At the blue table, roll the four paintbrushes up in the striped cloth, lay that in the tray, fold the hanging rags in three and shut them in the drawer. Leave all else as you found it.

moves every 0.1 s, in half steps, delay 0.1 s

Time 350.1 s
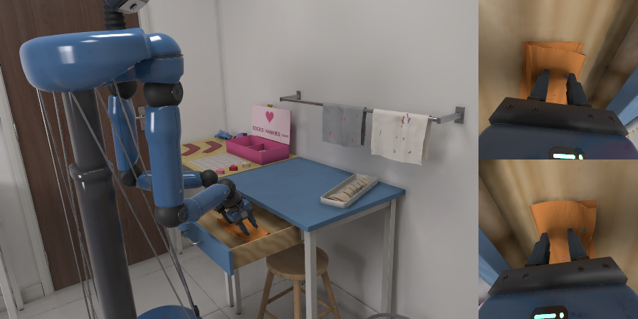C517 R500683609537590523423544453036e439620528 L482683639537590522577457547036e381620626

R522500512 L522500512
R523500514 L523500514
R523500514 L523500514
R522500512 L519502512
R518500510 L518500510
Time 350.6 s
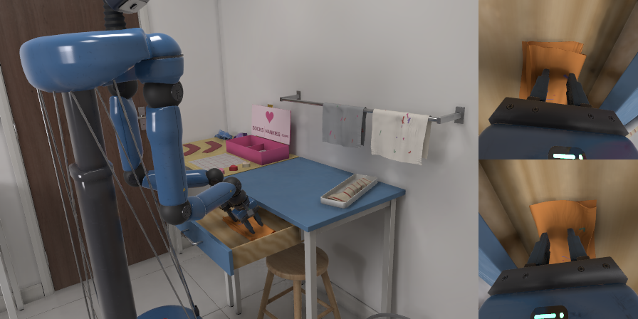C517 R506683613537590523423544453036e442621533 L488683643537590522577457547036e387621626

R513500509 L514500508
R509500506 L510500505
R504494502 L504494502
R499488498 L500488500
R496478498 L496478498
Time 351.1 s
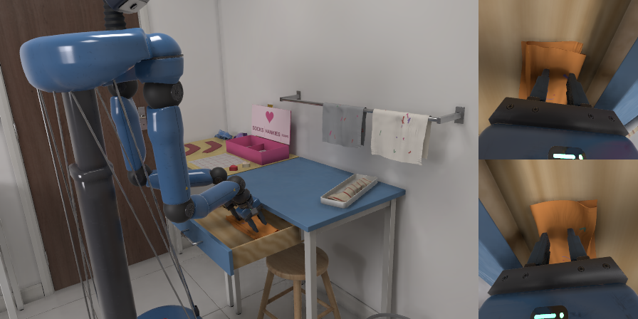C517 R509682615537590523423544453036e443621535 L490682644537590522577457547036e389621626

R492470495 L492470495
R490464495 L490464495
R489464493 L489464493
R492476495 L492478495
L499492498
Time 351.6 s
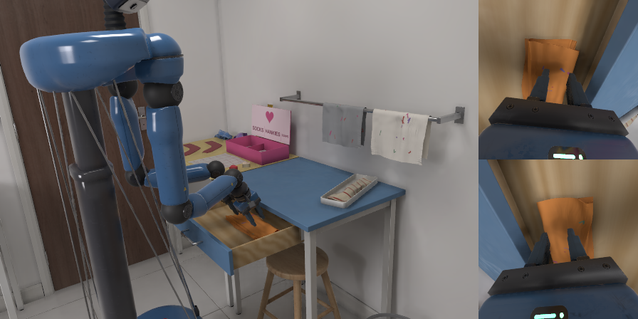C517 R506673613537590523423544453036e441621532 L488674643537590522577457547036e386621626

hold
hold
hold
hold
R491474494 L489474493
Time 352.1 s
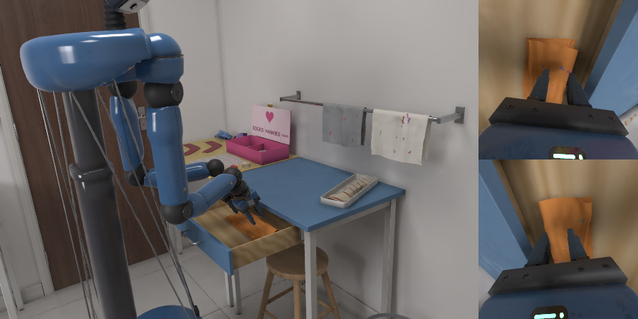C517 R506673613537590523423544453036e441621532 L488673643537590522577457547036e387621626

R484448489 L481450488500500500503
R486438490 L485438491
R494436494500500500504 L494436494500500500504
R505434504 L506434501
R516430511500500500506 L517430508
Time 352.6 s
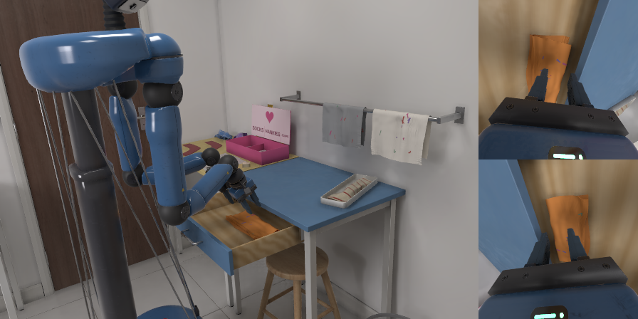C517 R504659611537590523423544453036e440621531 L485659641537590522577456546040e385621626

R527428516 L527428516500500500500
R534428521500500500507 L534428521500500500503
R541430524 L541430524502500499500
R545434526499500498500 L545434526
R551436529501500497500 L551438532502500496500
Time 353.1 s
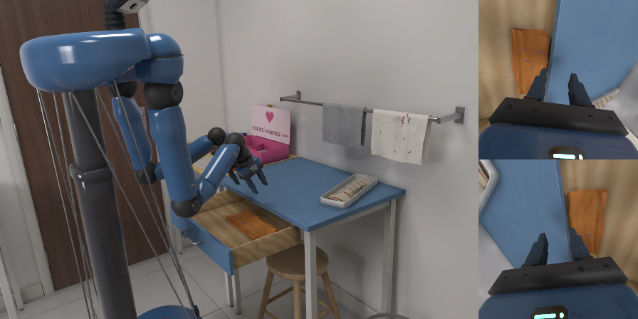C517 R513639617538590523423544453043e448620542 L494639646538590523577456546043e398620627

R558438532502500496500 L559438534502500496503
R563440536503500493500 L563438536504500495500
R567440538505500492503 L566440537505500492500
R570440539505500492500 L567442538505500492500
R570442539505500492505 L570440539505500492500
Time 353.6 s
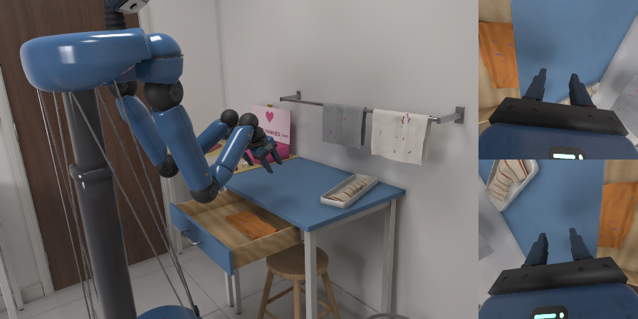C517 R532620628543587526426550455046e465614561 L513620658543587526574450544046e422613632

R565442539505500492500 L567442538505500492500
R563444536505500492500 L563444536503500493503
R559444534505500492500 L559444534503500493500
R556444533505500492500 L556444533505500492504
R556444533503500493500 L556446533505500492500
